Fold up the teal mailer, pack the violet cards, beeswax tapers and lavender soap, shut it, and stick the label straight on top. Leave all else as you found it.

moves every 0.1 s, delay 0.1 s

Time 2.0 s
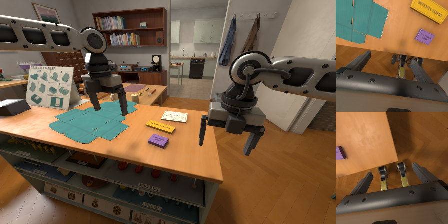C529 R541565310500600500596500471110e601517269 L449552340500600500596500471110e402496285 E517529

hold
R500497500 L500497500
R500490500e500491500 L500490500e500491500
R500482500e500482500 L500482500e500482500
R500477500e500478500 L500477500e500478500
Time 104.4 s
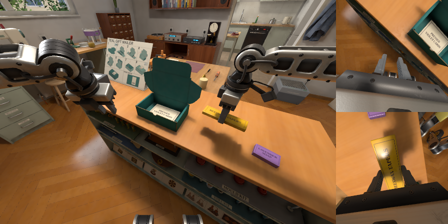C542 R552580328501600499439500420049e608518284 L446573329500594534600500500030e385520272 E500542

R446499518501496500500e455495530
R448501524501497500500e452497527
R450502527500497501500e450502524
R451503529500496501500
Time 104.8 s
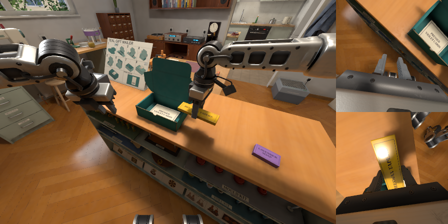C542 R528580336501600499444500417049e588517297 L446573329500594534600500500030e385520272 E500542

R451503530501496500500
R451503530501497500500
R455503528501497500500
R459503526501497500500
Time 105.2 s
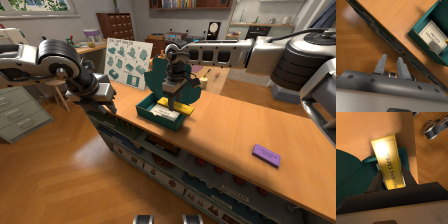C542 R506581348500600499448499415049e563521305 L446573329500594534600500500030e385520272 E500542

R472501518
R488500509501499500500
R499499504
R501500502
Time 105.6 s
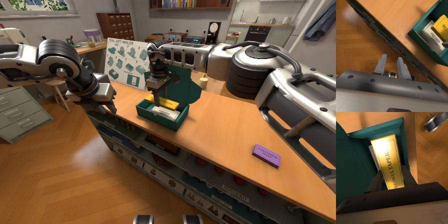C542 R493582356501600499451500413049e543525304 L446573329500594534600500500030e385520272 E500542

hold
R500500500
hold
R503510504
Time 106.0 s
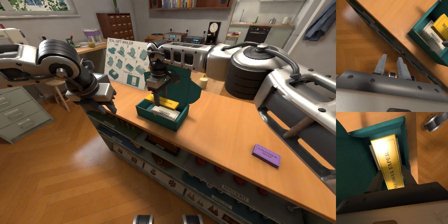C542 R493582356501600499451500413049e543525304 L446573329500594534600500500030e385520272 E500542

R506524510501500501500
R505535509
R503538504
R500532501
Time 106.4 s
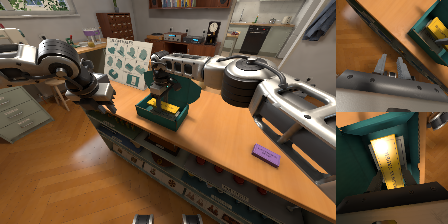C542 R495594359500600500451500413049e542530305 L446573329500594534600500500030e385520272 E500542

R500521500
R500511500
hold
hold
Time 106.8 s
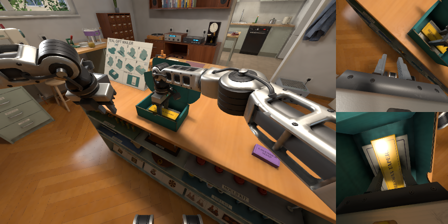C542 R495602359500600500451500413049e541536304 L446573329500594534600500500030e385520272 E500542

R500500500500500500517
hold
hold
hold
R500486500500500500508
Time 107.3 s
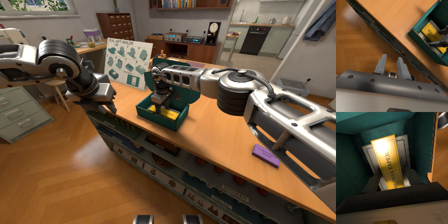C542 R495602359500600500451500413066e541536304 L446573329500594534600500500030e385520272 E500542

R500471500
R499461498
R500459494
R511469486
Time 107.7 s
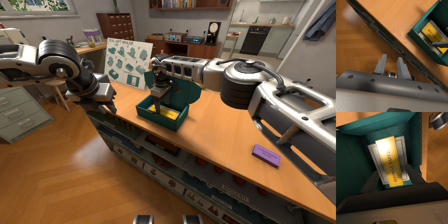C542 R495591359500600500451500413074e542530305 L446573329500594534600500500030e385520272 E500542

R524483478500501500500
R534490474500502501500
R544493470499503501500e560484494
R553495467499504500500
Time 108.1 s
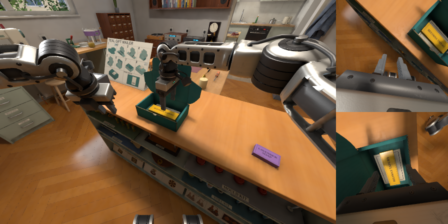C542 R504581350499600501450501414074e561521305 L446573329500594534600500500030e385520272 E500542

R558498466499504500500
R558500466499503500500
R558503468499503499500
R559505469499504499500
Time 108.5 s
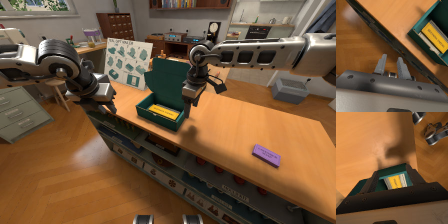C542 R528580336499600501445500416074e589517297 L446573329500594534600500500030e385520272 E500542

R559507469499504500500
R559509469499503500500e548508456
R560509470499503499500e544510451
R560509470499503499500e539514447
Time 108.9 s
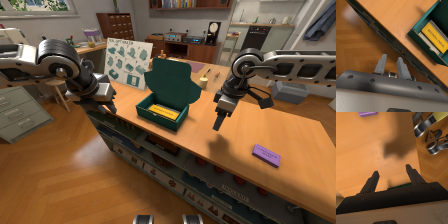C542 R554582322499600501441500419074e613520280 L446573329500594534600500500030e385520272 E500542

R560509470499503500500e534516442
R559509470499504500500
R557509470499504499500
R549508474
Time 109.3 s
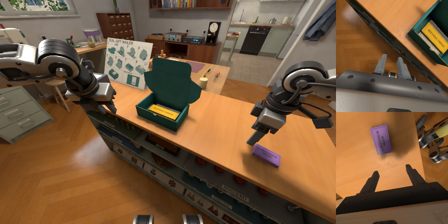C542 R580585309499600501437500423074e628527255 L446573329500594534600500500030e385520272 E500542

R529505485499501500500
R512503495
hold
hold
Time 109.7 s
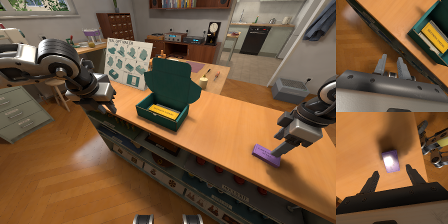C542 R594588302499600500435499424074e631532240 L446573329500594534600500500030e385520272 E500542

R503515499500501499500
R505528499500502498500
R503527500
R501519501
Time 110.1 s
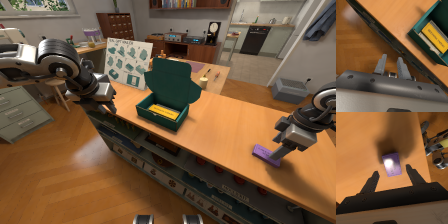C542 R595594302501600500434500425074e631533240 L446573329500594534600500500030e385520272 E500542

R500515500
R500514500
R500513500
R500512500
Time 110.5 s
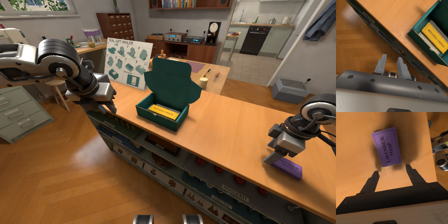C542 R595602302501600500434501425074e631534241 L446573329500594534600500500030e385520272 E500542

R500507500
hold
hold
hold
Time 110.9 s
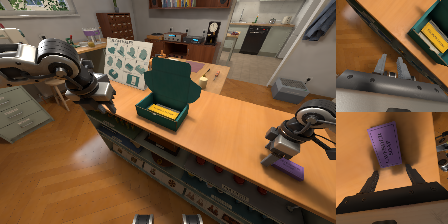C542 R595605302501600500434501425074e631534242 L446573329500594534600500500030e385520272 E500542

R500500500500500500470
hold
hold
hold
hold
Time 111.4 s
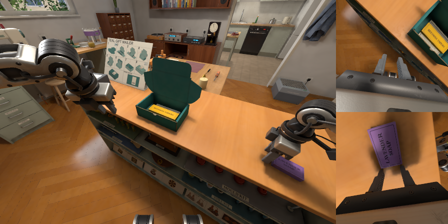C542 R595605302501600500434501425044e631534242 L446573329500594534600500500030e385520272 E500542

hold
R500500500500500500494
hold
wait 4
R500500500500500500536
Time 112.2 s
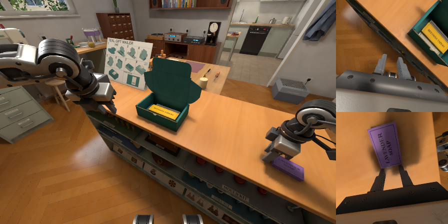C542 R595605302501600500434501425038e631534242 L446573329500594534600500500030e385520272 E500542

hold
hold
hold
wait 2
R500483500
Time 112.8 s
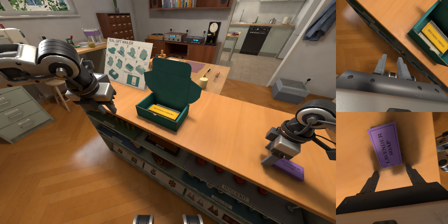C542 R595605302501600500434501425074e631534242 L446573329500594534600500500030e385520272 E500542

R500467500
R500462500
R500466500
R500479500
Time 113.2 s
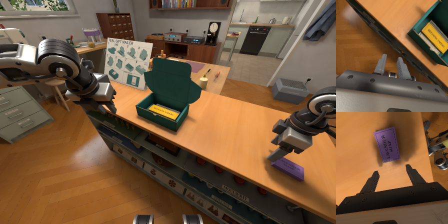C542 R595593302501600500434501425074e631533240 L446573329500594534600500500030e385520272 E500542

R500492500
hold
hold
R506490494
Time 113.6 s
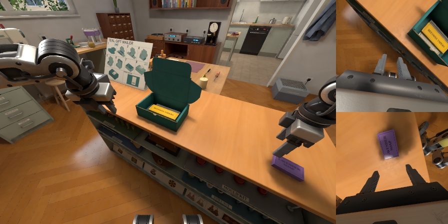C542 R595588302501600500434501425074e631533240 L446573329500594534600500500030e385520272 E500542

R513483487
R522496478
R527512473
R520513480e497514472
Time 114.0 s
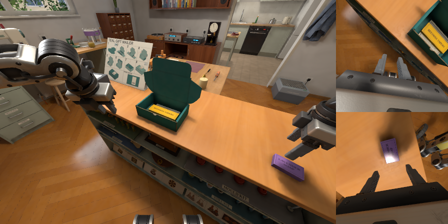C542 R601584296501600500434501425074e632535232 L446573329500594534600500500030e385520272 E500542

R508505492
R502501499
hold
hold
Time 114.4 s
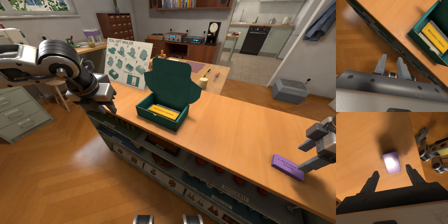C542 R606588291501600500434501425074e631539224 L446573329500594534600500500030e385520272 E500542

hold
R499514501500500501500
R498528502
R499527501
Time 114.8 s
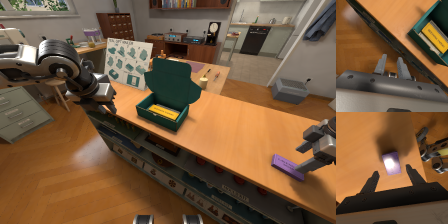C542 R606592291500600500434500425074e631539224 L446573329500594534600500500030e385520272 E500542

R500520500
R500515500
R500513500
R500513500
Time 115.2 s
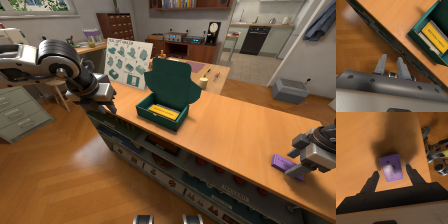C542 R606601292500600500434500425074e631538225 L446573329500594534600500500030e385520272 E500542

R500512500
R500507500
R500502500
R500500500
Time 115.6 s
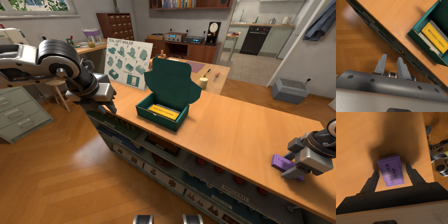C542 R606605291500600500434500425074e631538225 L446573329500594534600500500030e385520272 E500542

hold
R500500500500500500470
hold
hold
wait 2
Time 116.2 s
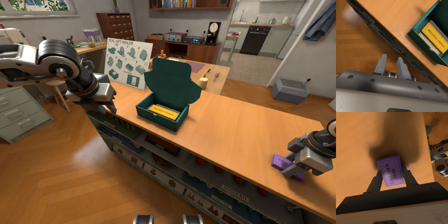C542 R606605291500600500434500425051e631538225 L446573329500594534600500500030e385520272 E500542

hold
R500489500500500500504
R499477500
R497462502
R493453504
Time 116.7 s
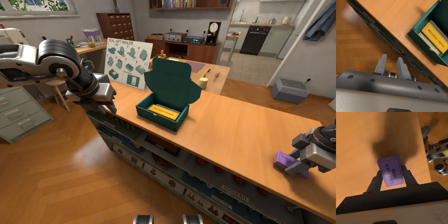C542 R605598292500600500434500425051e631538224 L446573329500594534600500500030e385520272 E500542

R477461513499498500500
R461476522499497500500
R453487528500498500500
R450493529500498500500e492477555
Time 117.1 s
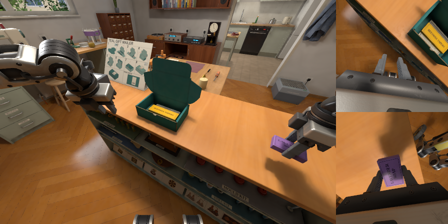C542 R593583299500600499436500423051e632534235 L446573329500594534600500500030e385520272 E500542

R449496528500497501500e486476556
R449496529501497501500e480477554
R449497529501497501500
R450496529
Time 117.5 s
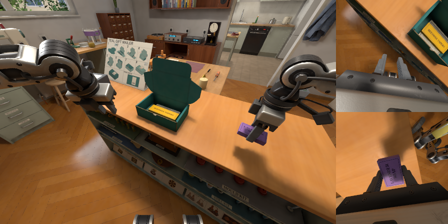C542 R571581311500600500439500421051e625524260 L446573329500594534600500500030e385520272 E500542

R450496529500498500500
R449496529500497500500
R449497530501497501500e457490541
R449499530501497501500
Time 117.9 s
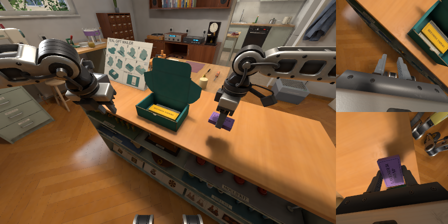C542 R548580324500600499442499419051e610518282 L446573329500594534600500500030e385520272 E500542

R450500530501497500500
R450502530501497500500
R450502531501497501500
R451503531
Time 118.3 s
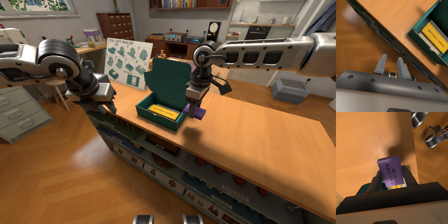C542 R525580337500600499446500416051e588517297 L446573329500594534600500500030e385520272 E500542

R451503531501497500500
R451503530501497500500
R455503528501497500500
R459503527
